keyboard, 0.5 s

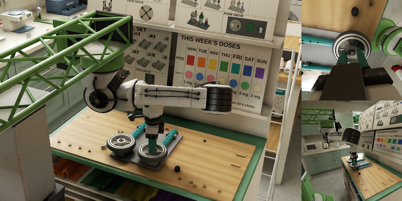R 16 963 1389, 0 100 0, -10 0 -99, 33. Base. Camera 1059, 0 47 88, 100 -1 0

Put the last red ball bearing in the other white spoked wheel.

> d19 r25 w71 i2 q14 l3
